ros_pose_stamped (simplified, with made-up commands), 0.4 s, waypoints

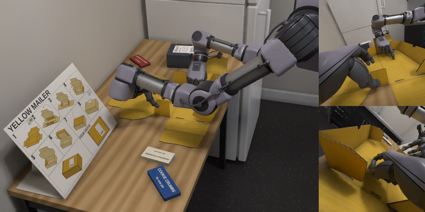R 512 -59 854, -3 9 -100, -30 95 10, 0, tips 33 78 95, 26 110 121, 5 40 64, -11 37 59, -27 36 55. L 570 165 940, -29 -43 -86, -36 88 -32, 54, tips 15 -12 125, 23 -78 125, 5 -82 125, -14 -82 122, -37 -88 109. Base. Camera -237 1206 1809, 50 -65 -57, -82 -57 -7
right_pose: {position: {x: 0.5117, y: -0.0592, z: 0.8539}, orientation: {x: 0.152, y: -0.987, z: -0.047, w: 0.009}}
right_gripper: {position: 0.0000}
right_thumb: {thumb_x: 0.0328, thumb_y: 0.0781, thumb_z: 0.0946}
right_index: {index_x: 0.0265, index_y: 0.1103, index_z: 0.1213}
right_middle: {middle_x: 0.0050, middle_y: 0.0402, middle_z: 0.0637}
right_ring: {ring_x: -0.0112, ring_y: 0.0375, ring_z: 0.0586}
right_little: {little_x: -0.0269, little_y: 0.0363, little_z: 0.0548}
left_pose: {position: {x: 0.5701, y: 0.1654, z: 0.9402}, orientation: {x: 0.151, y: -0.952, z: 0.196, w: 0.182}}
left_gripper: {position: 0.0536}
left_thumb: {thumb_x: 0.0151, thumb_y: -0.0115, thumb_z: 0.1245}
left_index: {index_x: 0.0233, index_y: -0.0785, index_z: 0.1255}
left_middle: {middle_x: 0.0050, middle_y: -0.0818, middle_z: 0.1254}
left_ring: {ring_x: -0.0139, ring_y: -0.0821, ring_z: 0.1215}
left_little: {little_x: -0.0367, little_y: -0.0881, little_z: 0.1094}
base: {forward: 0.0000, left: 0.0000, turn_left: 0.000}

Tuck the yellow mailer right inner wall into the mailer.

right_pose: {position: {x: 0.5105, y: -0.0612, z: 0.8455}, orientation: {x: 0.147, y: -0.989, z: -0.027, w: 0.005}}
right_thumb: {thumb_x: 0.0336, thumb_y: 0.0787, thumb_z: 0.0941}
right_index: {index_x: 0.0255, index_y: 0.0944, index_z: 0.1256}
right_middle: {middle_x: 0.0050, middle_y: 0.0405, middle_z: 0.0639}
right_ring: {ring_x: -0.0107, ring_y: 0.0375, ring_z: 0.0589}
right_little: {little_x: -0.0267, little_y: 0.0357, little_z: 0.0555}
left_pose: {position: {x: 0.5689, y: 0.1656, z: 0.9042}, orientation: {x: 0.151, y: -0.952, z: 0.196, w: 0.182}}
left_gripper: {position: 0.0402}
left_thumb: {thumb_x: 0.0151, thumb_y: -0.0179, thumb_z: 0.1245}
left_index: {index_x: 0.0225, index_y: -0.0703, index_z: 0.1255}
left_middle: {middle_x: 0.0050, middle_y: -0.0736, middle_z: 0.1254}
left_ring: {ring_x: -0.0137, ring_y: -0.0741, ring_z: 0.1216}
left_little: {little_x: -0.0370, little_y: -0.0878, little_z: 0.1093}
base: {forward: -0.0001, left: -0.0001, turn_left: 0.000}
